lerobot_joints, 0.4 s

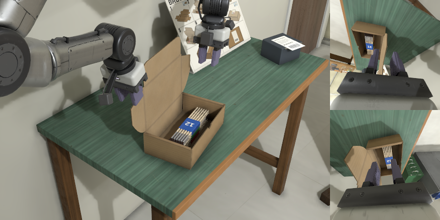R joints 17 42 -121 131 -7 -76 20, -20 -138 206, -2 18 -98, -100 -6 1, 30. L joints -5 60 -85 137 -1 -61 1, 38 185 236, 1 -28 -96, 100 5 0, 30. Torso joints 660. Base. Camera -476 836 770, 44 -69 -58, -85 -53 -1
{"right_j1.pos": 17.4, "right_j2.pos": 41.8, "right_j3.pos": -121.3, "right_j4.pos": 130.6, "right_j5.pos": -7.3, "right_j6.pos": -76.4, "right_j7.pos": 20.3, "right_grip.pos": 32, "left_j1.pos": -5.1, "left_j2.pos": 60.1, "left_j3.pos": -84.8, "left_j4.pos": 137.5, "left_j5.pos": -0.6, "left_j6.pos": -61.2, "left_j7.pos": 0.5, "left_grip.pos": 32, "t1.pos": 659.5, "forward.pos": 0.0, "left.pos": 0.0, "turn_left.pos": 0.0}

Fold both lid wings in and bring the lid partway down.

{"right_j1.pos": 28.9, "right_j2.pos": 52.7, "right_j3.pos": -121.7, "right_j4.pos": 137.0, "right_j5.pos": -0.2, "right_j6.pos": -64.2, "right_j7.pos": 15.7, "right_grip.pos": 32, "left_j1.pos": -5.2, "left_j2.pos": 60.0, "left_j3.pos": -84.9, "left_j4.pos": 137.5, "left_j5.pos": -0.7, "left_j6.pos": -61.3, "left_j7.pos": 0.6, "left_grip.pos": 32, "t1.pos": 659.4, "forward.pos": 0.0, "left.pos": -0.1, "turn_left.pos": 0.0}
